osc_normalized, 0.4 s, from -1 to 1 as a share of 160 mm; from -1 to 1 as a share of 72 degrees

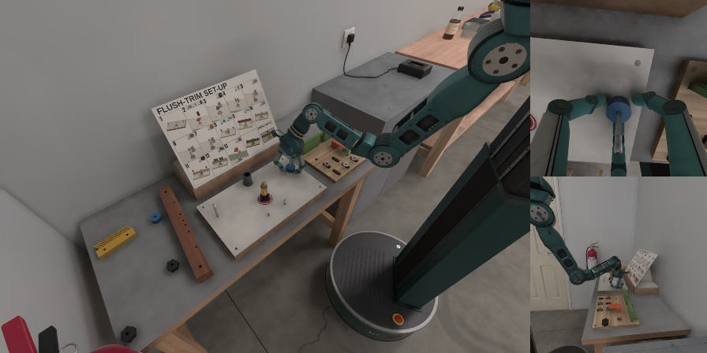R 519 -16 27, 0 1 -100, -82 -57 -1, 46, tips 0 -31 152, 27 16 152, -27 16 152. Base. Camera 340 663 709, 27 -63 -72, -94 -35 -5

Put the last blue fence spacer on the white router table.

[-0.009, -0.037, 0.232, -0.003, 0.001, -0.003, 0.30, 0.000, -0.018, 0.000, 0.015, 0.012, -0.001, -0.015, 0.012, 0.000, 0.000, 0.000, 0.000]
